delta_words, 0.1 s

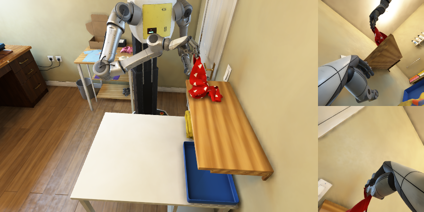R 214 366 851, 78 57 -25, 55 -82 -17, 0, tips 18 45 134, 25 54 136, 6 51 136, -11 47 129. L 356 690 976, 18 40 -90, -7 91 40, 42, tips 14 -22 134, 25 -80 135, 7 -80 136, -11 -81 131. Base. Camera 1697, 2 65 76, 100 -4 0

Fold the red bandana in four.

R left 1 up 4 near 1 tipaway 0t505538478i493475487m499487492r500500500 L right 0 tipaway 0t500500500i500500500 B500500500
